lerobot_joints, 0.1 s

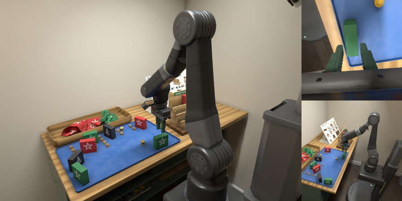R joints 1 20 109 0 51 -84, 411 -71 115, 0 0 -100, 99 -11 0, 31. Torso joints 403. Base. Camera -268 495 618, 75 -56 -36, -60 -80 -2
{"j1.pos": 0.7, "j2.pos": 20.5, "j3.pos": 108.6, "j4.pos": -0.3, "j5.pos": 51.0, "j6.pos": -84.3, "grip.pos": 29, "t1.pos": 403.2, "forward.pos": 0.0, "left.pos": 0.0, "turn_left.pos": 0.0}

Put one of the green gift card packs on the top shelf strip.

{"j1.pos": 0.9, "j2.pos": 22.1, "j3.pos": 109.6, "j4.pos": -0.3, "j5.pos": 48.4, "j6.pos": -84.4, "grip.pos": 40, "t1.pos": 403.2, "forward.pos": 0.0, "left.pos": 0.0, "turn_left.pos": 0.0}
